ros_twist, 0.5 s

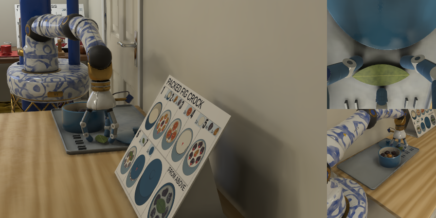R 710 139 821, 5 1 -100, 87 -49 3, 62, tips 0 -39 147, 34 20 147, -33 20 147. Base. Camera 2337 -142 1341, -93 27 -25, 28 96 1

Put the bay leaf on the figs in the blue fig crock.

twist: {linear: {x: 0.000, y: 0.000, z: 0.000}, angular: {x: 0.00, y: 0.00, z: 0.00}}
gripper: {position: 0.027}
thumb: {thumb_x: 0.000, thumb_y: 0.028, thumb_z: 0.000}
index: {index_x: -0.025, index_y: -0.013, index_z: -0.001}
middle: {middle_x: 0.025, middle_y: -0.014, middle_z: -0.001}
cmd_vel: {linear: {x: 0.000, y: 0.000}, angular: {z: 0.000}}
